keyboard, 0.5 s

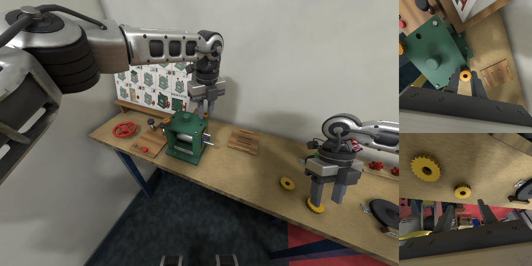R 355 394 137, 6 86 -50, 99 0 12, 55. L 21 285 393, 0 100 0, 91 0 42, 24. Base. Camera 1291, 0 70 72, 100 0 0

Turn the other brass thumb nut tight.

L> e65 x11
